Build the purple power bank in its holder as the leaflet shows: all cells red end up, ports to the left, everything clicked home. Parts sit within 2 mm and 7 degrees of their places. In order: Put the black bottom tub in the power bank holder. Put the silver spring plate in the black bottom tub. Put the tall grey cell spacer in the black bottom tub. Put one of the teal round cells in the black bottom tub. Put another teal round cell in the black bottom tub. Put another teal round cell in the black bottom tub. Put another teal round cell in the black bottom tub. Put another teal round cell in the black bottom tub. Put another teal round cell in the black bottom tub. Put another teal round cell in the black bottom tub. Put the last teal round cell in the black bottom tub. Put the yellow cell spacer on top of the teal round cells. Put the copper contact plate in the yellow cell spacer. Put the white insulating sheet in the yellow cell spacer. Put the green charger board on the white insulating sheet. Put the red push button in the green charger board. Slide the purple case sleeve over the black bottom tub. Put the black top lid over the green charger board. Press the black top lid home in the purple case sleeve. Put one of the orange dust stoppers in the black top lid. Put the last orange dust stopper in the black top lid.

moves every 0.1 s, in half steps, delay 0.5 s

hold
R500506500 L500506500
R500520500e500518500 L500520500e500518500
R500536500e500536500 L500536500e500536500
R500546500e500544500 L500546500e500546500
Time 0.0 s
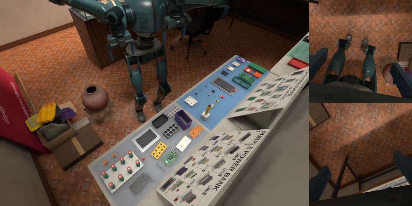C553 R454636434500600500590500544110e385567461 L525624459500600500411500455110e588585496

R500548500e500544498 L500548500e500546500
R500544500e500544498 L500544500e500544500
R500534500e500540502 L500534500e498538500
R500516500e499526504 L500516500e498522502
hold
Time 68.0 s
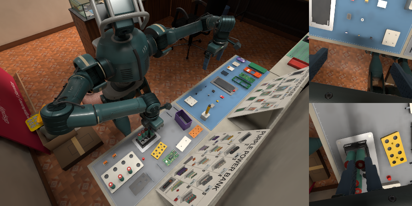C553 R495674342499600500567500426016e427601314 L574639424500600500425500433110e576617491

hold
R500496500
R499490497
R491484485
R483482468500500500505
R472484446e451500498
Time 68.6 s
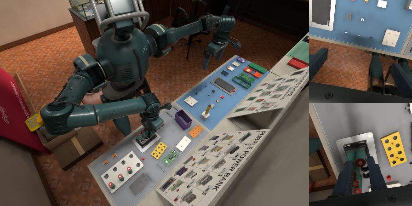C553 R495674342499600500567500426024e427601314 L574639424500600500425500433110e576617491

R460490427e437506498
R453496415e433516498
R452502411e435520499
R452506411
R453510413
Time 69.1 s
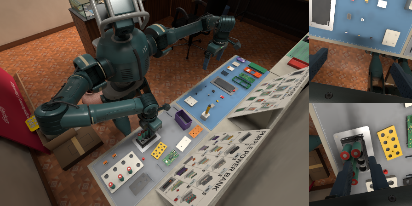C553 R491670335499600500567500426029e420601314 L574639424500600500425500433110e576616491

R453514415
R456518421
R468522440
R479522460
R491516481
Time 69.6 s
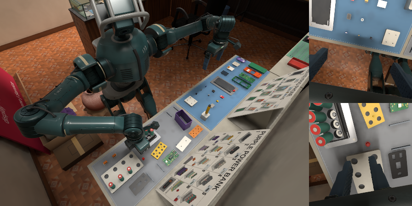C553 R478671312499600501567501426029e403607314 L574639424500600500425500433110e576617491

R498510495498500499500
hold
hold
hold
R502510501e504494500
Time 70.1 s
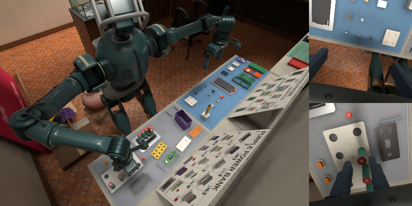C553 R470676298499600501567501426029e398611314 L574639424500600500425500433110e576617491

R502518501
R500516500
R500512500
hold
hold
R500500500500500500479
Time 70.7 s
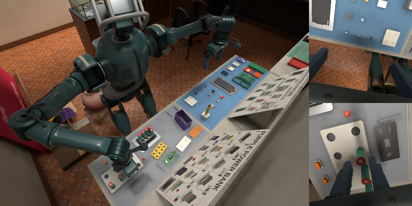C553 R470678298499600500567501426029e398611314 L574639424500600500425500433110e576616491

hold
hold
hold
hold
hold
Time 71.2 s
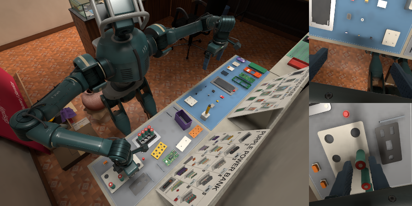C553 R471680298499600500567501426029e398612314 L574639424500600500425500433110e576616491

R500484500
R501468503
R507450514
R513440530
R524440550
R534446566
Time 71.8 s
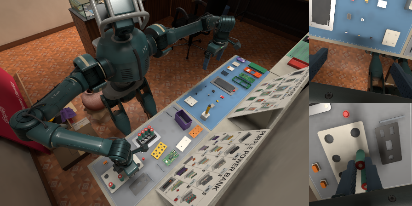C553 R471679298499600500567501426016e398611314 L574639424500600500425500433110e576616491

R539452574e531464503
R539458579
R540466582
R540474582
R540486582
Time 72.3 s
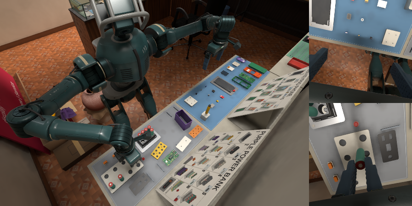C553 R477663310499600500567500426016e400606315 L574639424500600500425500433110e576616491

R537498578e552474506
R528516559
R519532537
R510552517
R502562505
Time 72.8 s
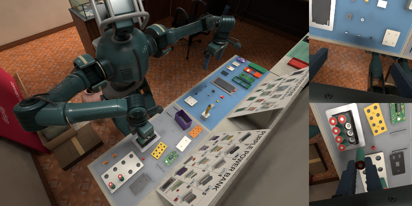C553 R486656330499600499567500426016e412597316 L574639424500600500425500433110e576617491

R500544500
R500518500
R500504500
hold
hold
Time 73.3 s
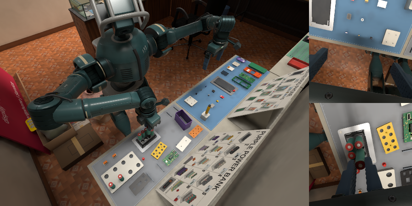C553 R491667339499600500567500426016e421598315 L574639424500600500425500433110e576616491

R499504497
R499506497
R501508498
R500508500
R500512500
R500514500
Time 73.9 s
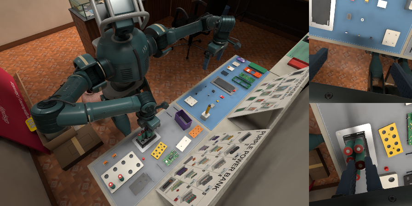C553 R491669339500600500567500426016e421600314 L574639424500600500425500433110e576616491

R500514500
R500514500
hold
hold
hold
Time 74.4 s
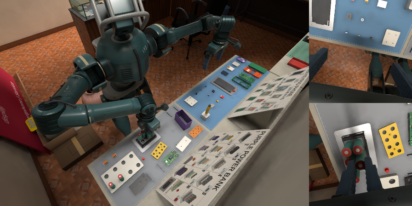C553 R491673339500600500567500426016e421601314 L574639424500600500425500433110e576616491

R500500500500500500514
R500500500500500500508
hold
hold
hold
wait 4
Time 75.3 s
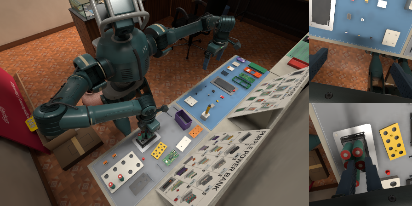C553 R491674339500600500567500426016e422602314 L574639424500600500425500433110e576616491

hold
R500488500e498488504
R499478497
R490476483
R479482464500500500505
R463492440
R451500419
R446506410
